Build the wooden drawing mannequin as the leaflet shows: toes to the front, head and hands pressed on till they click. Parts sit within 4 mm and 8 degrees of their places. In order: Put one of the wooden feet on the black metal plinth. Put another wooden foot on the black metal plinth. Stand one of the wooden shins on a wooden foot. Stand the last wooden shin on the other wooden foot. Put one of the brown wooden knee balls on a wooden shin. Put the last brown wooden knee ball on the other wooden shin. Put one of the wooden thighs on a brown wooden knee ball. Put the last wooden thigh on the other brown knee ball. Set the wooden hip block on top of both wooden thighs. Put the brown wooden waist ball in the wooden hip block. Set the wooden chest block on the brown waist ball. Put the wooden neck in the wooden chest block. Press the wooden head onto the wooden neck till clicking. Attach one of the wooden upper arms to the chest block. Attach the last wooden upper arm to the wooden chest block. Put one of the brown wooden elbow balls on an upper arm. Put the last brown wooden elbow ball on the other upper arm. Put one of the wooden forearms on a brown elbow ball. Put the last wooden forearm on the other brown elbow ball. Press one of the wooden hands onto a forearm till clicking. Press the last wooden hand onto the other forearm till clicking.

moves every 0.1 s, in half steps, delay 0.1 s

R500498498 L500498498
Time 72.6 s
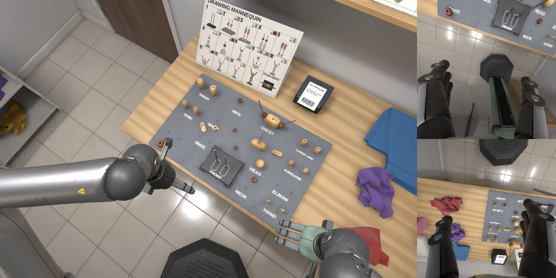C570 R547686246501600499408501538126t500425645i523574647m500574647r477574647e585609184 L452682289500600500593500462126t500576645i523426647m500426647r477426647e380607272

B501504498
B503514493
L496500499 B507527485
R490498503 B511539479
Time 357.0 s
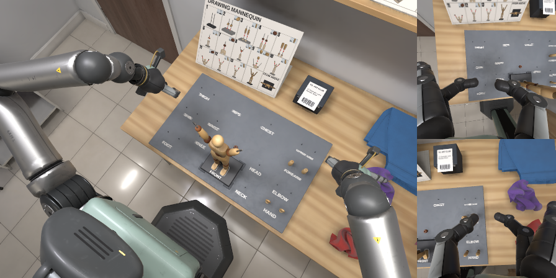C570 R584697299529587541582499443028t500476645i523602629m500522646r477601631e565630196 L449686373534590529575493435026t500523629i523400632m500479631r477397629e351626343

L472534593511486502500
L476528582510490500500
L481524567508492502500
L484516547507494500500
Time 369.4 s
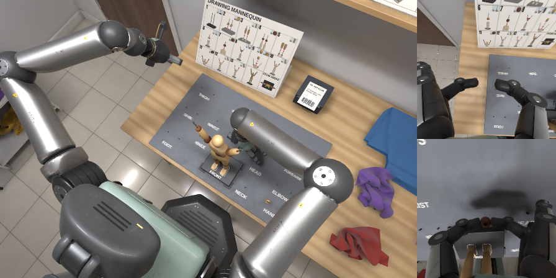C570 R513747332500600500582500443014t500482629i523591639m500514630r477586641e550642279 L449695407529587541582500443026t500523629i523400632m500479631r477397629e358632354

R584444471499500503500i500497502
R583444469i500497502r500499500
R586444470
R583444469e521466442
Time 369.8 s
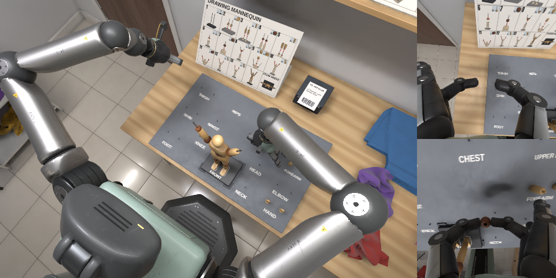C570 R531735326499600500582501443014t500482629i523587641m500514630r477583642e560635265 L449695407529587541582500443026t500523629i523400632m500479631r477397629e358632354

R583444469
R585442468
R585444468500498500500
R584444471
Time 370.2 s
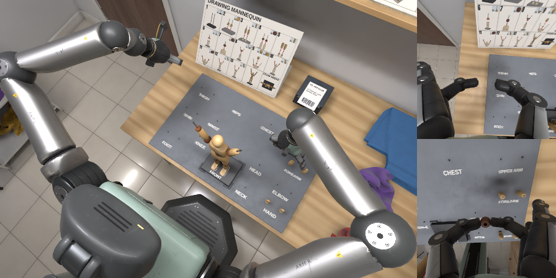C570 R552721320499600500582501443014t500482629i523587641m500514630r477583643e565628248 L449695407529587541582500443026t500523629i523400632m500479631r477397629e358632354

R584444471
R583444469
R583444469
R582446470500500500500e487470482
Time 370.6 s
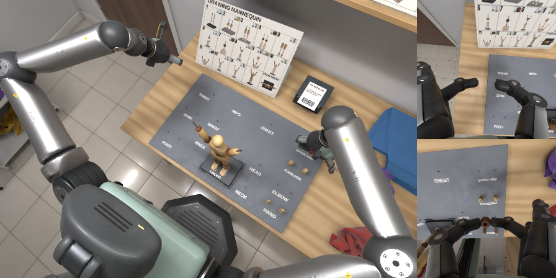C570 R569711314498600500583501444014t500482629i523586641m500514630r477583643e566625241 L449695407529587541582500443026t500523629i523400632m500479631r477397629e358632354

R580446472e480462489
R569450474e483472497
R557460477e488486504
R542472483
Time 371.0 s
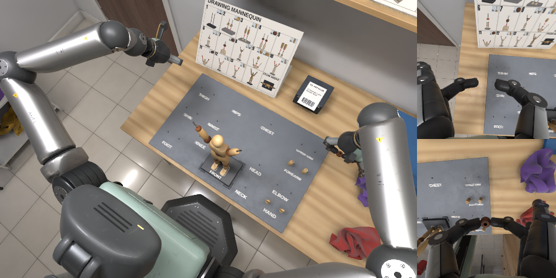C570 R587699308498600500583502444014t500482629i523586641m500514630r477583643e563618237 L449695407529587541582500443026t500523629i523400632m500479631r477397629e358632354

R525482490
R511492495
hold
hold
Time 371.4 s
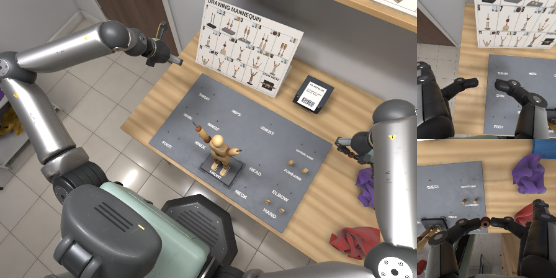C570 R590697307498600500583501444014t500482629i523586641m500514630r477583643e562617238 L449695407529587541582500443026t500523629i523400632m500479631r477397629e358632354

hold
hold
R499500496
hold
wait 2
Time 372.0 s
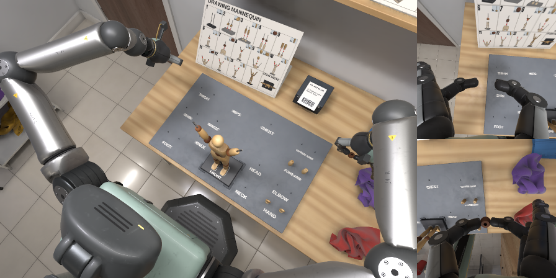C570 R590697307498600500583501444014t500482629i523586641m500514630r477583643e562617238 L449695407529587541582500443026t500523629i523400632m500479631r477397629e358632354

R499500498 B496500500
B485501500
B474502500
B471502500
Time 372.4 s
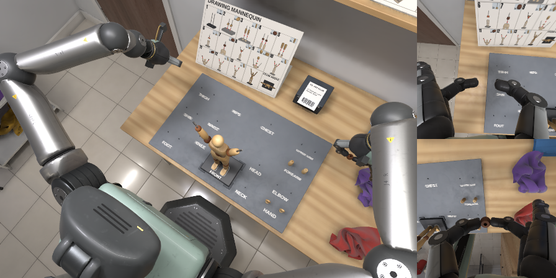C570 R587698303498600499583501444014t500482629i523586641m500514630r477583643e559617233 L446696404528587541582500443026t500523629i523400632m500479631r477397629e354632350

B481501500
hold
hold
hold
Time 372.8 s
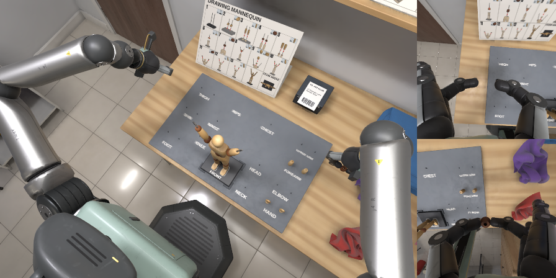C570 R583696298499600501583501444014t500482629i523586641m500514630r477583643e556617229 L441694398529586542582500443026t500523629i523400632m500479631r477397629e351632346

hold
hold
hold
hold
